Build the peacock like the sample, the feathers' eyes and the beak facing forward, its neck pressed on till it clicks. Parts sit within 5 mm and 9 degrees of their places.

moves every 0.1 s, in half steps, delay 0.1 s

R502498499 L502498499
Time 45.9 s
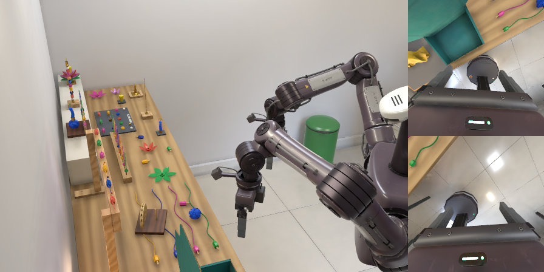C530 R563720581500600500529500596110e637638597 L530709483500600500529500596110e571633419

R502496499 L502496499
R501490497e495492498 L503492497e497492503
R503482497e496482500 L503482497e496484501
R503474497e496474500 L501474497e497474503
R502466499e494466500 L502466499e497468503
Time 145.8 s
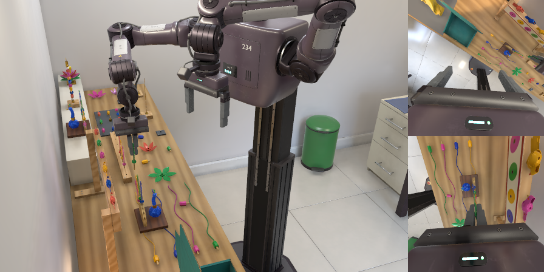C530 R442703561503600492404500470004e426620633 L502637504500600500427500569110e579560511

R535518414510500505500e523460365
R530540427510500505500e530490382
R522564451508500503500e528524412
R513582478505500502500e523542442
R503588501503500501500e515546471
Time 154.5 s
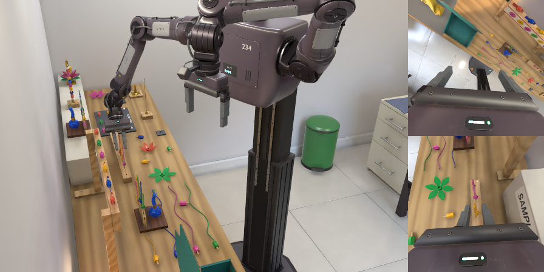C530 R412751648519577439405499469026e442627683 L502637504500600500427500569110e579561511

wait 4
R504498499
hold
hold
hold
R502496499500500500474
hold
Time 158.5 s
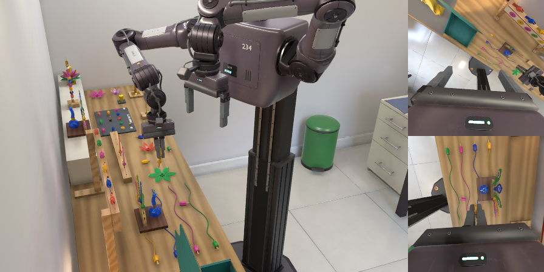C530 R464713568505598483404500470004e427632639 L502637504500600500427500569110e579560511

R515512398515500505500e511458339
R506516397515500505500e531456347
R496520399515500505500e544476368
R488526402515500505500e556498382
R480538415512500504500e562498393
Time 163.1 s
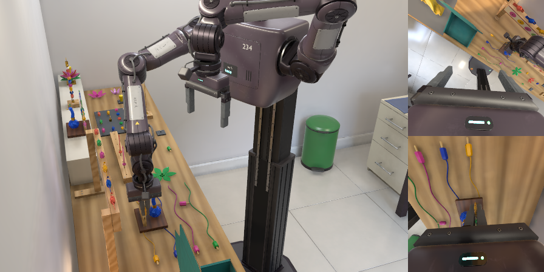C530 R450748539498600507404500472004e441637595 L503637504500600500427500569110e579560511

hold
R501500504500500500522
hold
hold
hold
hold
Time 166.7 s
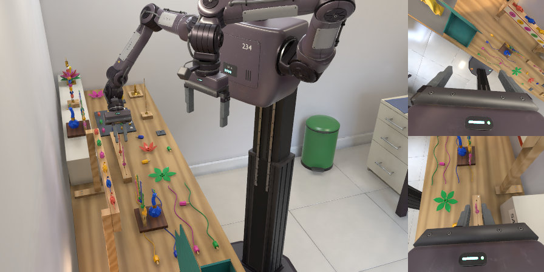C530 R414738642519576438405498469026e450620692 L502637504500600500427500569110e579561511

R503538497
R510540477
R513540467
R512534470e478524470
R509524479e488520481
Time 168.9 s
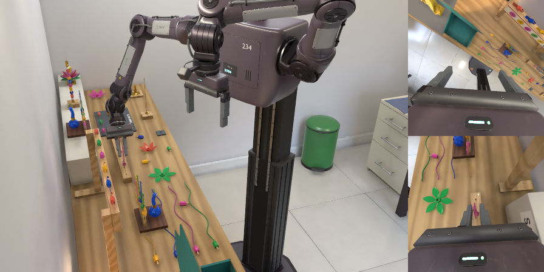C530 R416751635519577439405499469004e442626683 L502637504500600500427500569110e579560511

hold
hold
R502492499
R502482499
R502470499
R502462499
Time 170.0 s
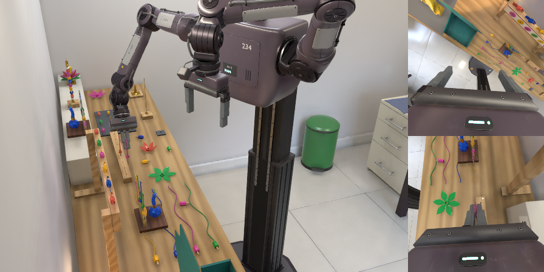C530 R426741633516583446405499469004e451616694 L502637504500600500427500569110e579560511

R590498485531502509500
R583498487529500508500
R567498489522500507500
R548500492514500503500
R534500493
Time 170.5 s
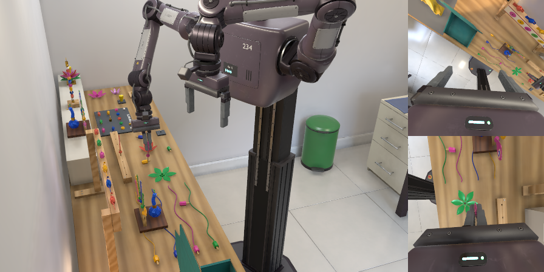C530 R447740629509595469405499470004e453614695 L502637504500600500427500569110e578560511

R520498497
R510498498
hold
hold
hold
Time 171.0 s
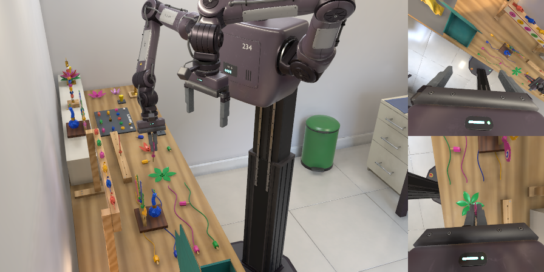C530 R450740629510595470405500470004e453614695 L502637504500600500427500569110e578560511

B501503500
B505510500
R504498499501500502500 B511521501
B517533502
B522542502
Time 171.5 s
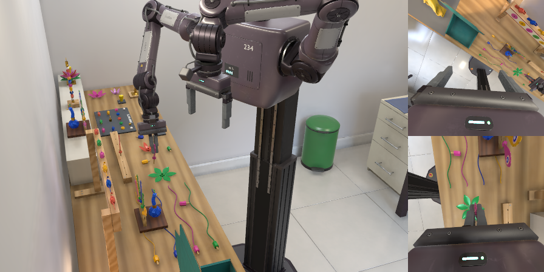C530 R453740621509595470405500469004e456614686 L505636497500600500427501569110e582561502

B525549502
B527554502
B528556502
B528555502
B526551502
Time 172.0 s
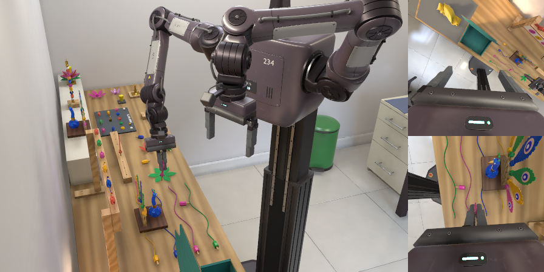C530 R464740587509595471405500469004e467614654 L518637463500600500427500568110e594560472

B524546502
B520540501
B515531501
B510520501
B505509501
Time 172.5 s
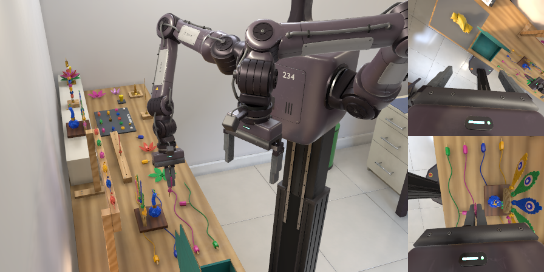C530 R472740565509595471405499468004e474614633 L527637441500600501426499568110e602560451

hold
hold
hold
hold
hold
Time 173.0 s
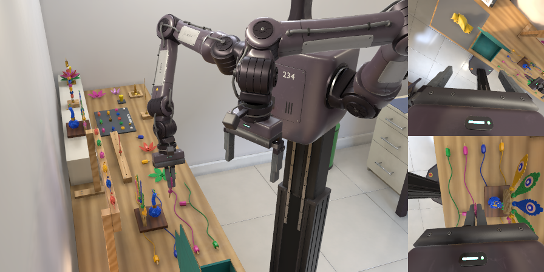C530 R472740567510595470405500468004e474614633 L526637444500600500426500568110e602560451

hold
hold
hold
hold
R505500490
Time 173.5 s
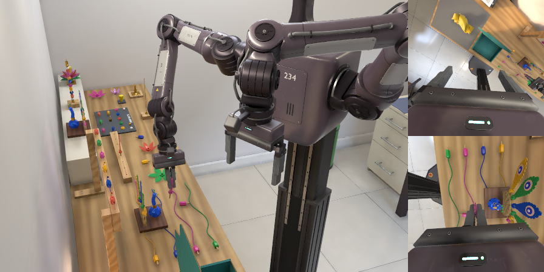C530 R472740566510595470405500468004e474614632 L526637442500600500426500568110e602560450

R509504473503500501500
R510508453512500504500
R509510439524500506500
R503512430531502509500
R494512427534502511500 L504500499
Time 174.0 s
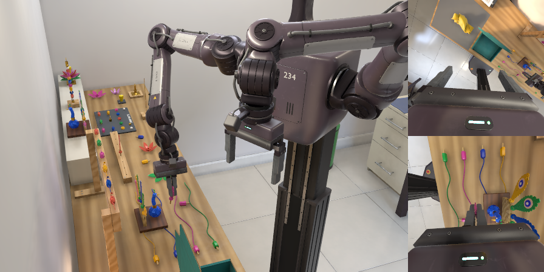C530 R473743553505599485405500469004e462624620 L526637442500600500426500568110e602560450

R486512430534500511500
R482512432535500512500
R481510432537502514500e463550336
R477510434537502512500e481538332
R471510436535502512500e498522334
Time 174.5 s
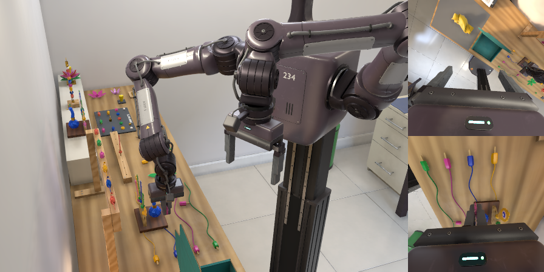C530 R466747532494597521405501470004e450639580 L526637442500600500426500568110e602560451

R469512441534502511500e515508338
R464512452530500510500e528498354
R463514465523500509500e532496387
R466516489513500506500e522502440
R473518513e508506482
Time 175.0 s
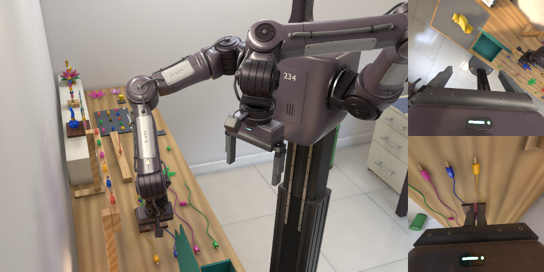C530 R457751522487590542404500471004e456639548 L527637441500600500426500568110e603560450

R484516525e500506504
R492510524
R499504513500500500500
hold
hold
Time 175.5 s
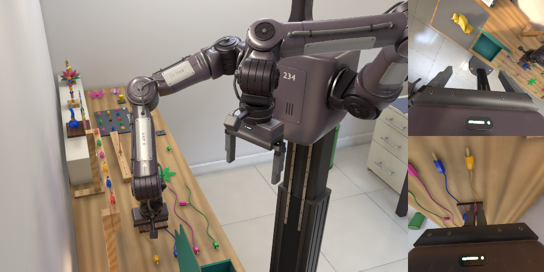C530 R454753526487590542404500471004e455640549 L526637442500600500426500568110e603560450

hold
hold
hold
hold
hold
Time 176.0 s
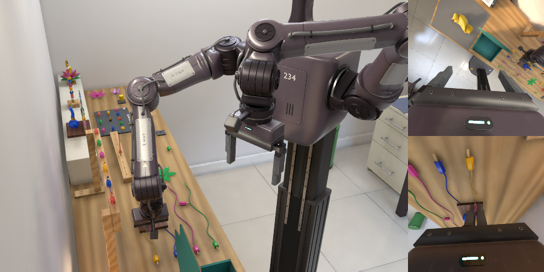C530 R454753526487590542404500471004e455640549 L527637442500600500426500568110e603560450

hold
R501500504
R500502506
R497504510
R498504511
R498504511
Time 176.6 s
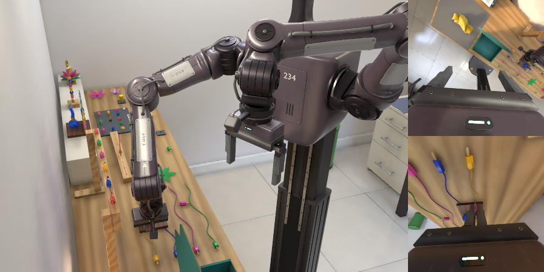C530 R454754528487590542404500471004e455640550 L527637442500600500426500568110e603560450

R498502511
R498502511
R500504511
R500504511
R500502511
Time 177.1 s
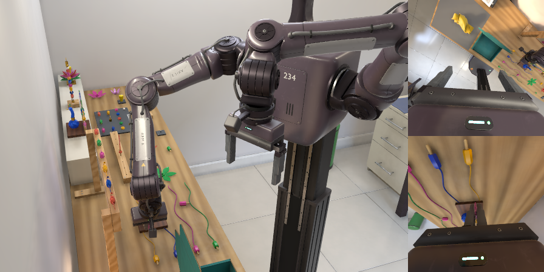C530 R453755530487590542404500471004e455640552 L527637442500600500426500568110e603560450

R498502511
R498504511
R498504511
R500502511
R500502511
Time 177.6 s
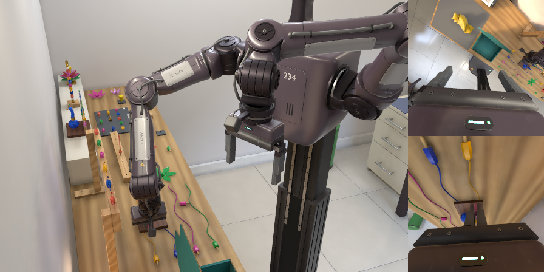C530 R452757533487590542404500471004e454641554 L527637442500600500426500568110e603560450

R500502511
hold
hold
R501500502
hold
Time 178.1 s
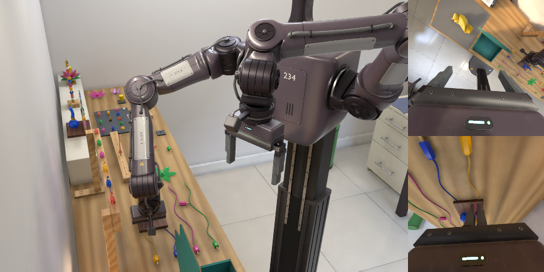C530 R452757535487590542404500471004e454641555 L527637442500600500426500568110e603560450

hold
R503498501500500500522
hold
hold
hold
hold
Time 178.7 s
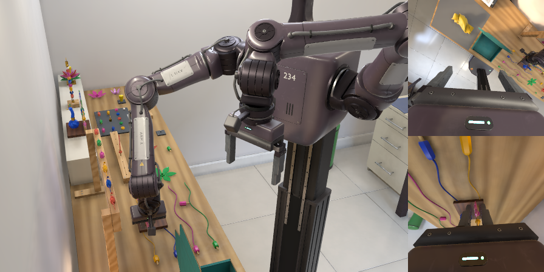C530 R452757535487590542404500471026e454641555 L526637442500600500426500568110e603560450

hold
hold
R503488497
R505474490
R508456482
R510440477
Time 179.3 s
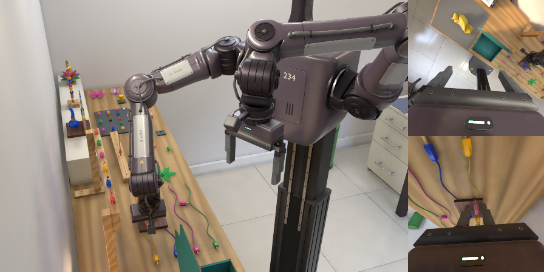C530 R453750531487590542404500471026e453638555 L526637442500600500426500568110e603560450

R515424473e492454486
R524416478500500500500e493434477
R535418497e494420483
R542424516e494426496
R542436525e497438499 Le494502500
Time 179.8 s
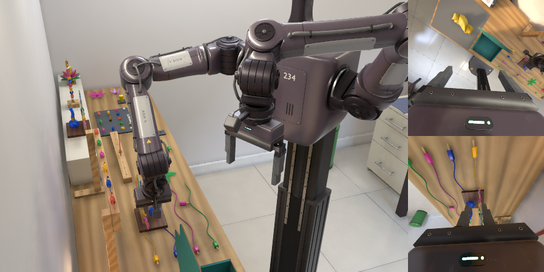C530 R460731529487590541404500470026e451621553 L527637442500600500426500568110e603561451

R535452525e499454503
R524468519e503470497
R515482511e501480497
hold
R503498501
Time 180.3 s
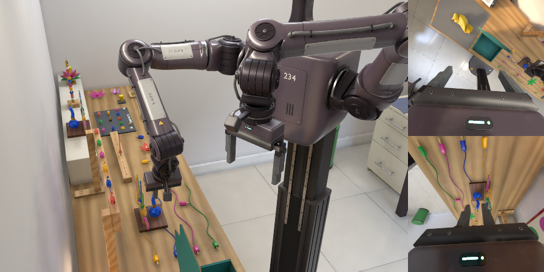C530 R465723533487590542404500471026e451612553 L526637442500600500426500568110e602560451

hold
hold
hold
hold
hold
hold
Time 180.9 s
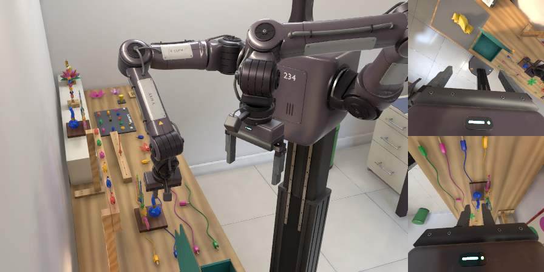C530 R465723533487590542404500471026e451612553 L527637442500600500426500568110e603560451

hold
hold
hold
hold
hold
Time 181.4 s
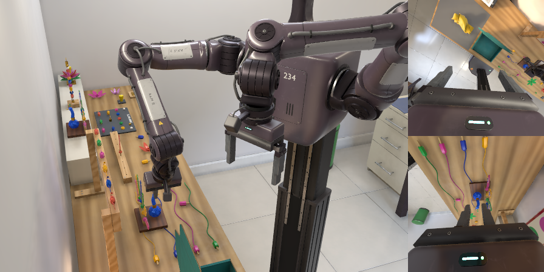C530 R465723533487590542404500471026e451612553 L527637442500600500426500568110e603560451

done
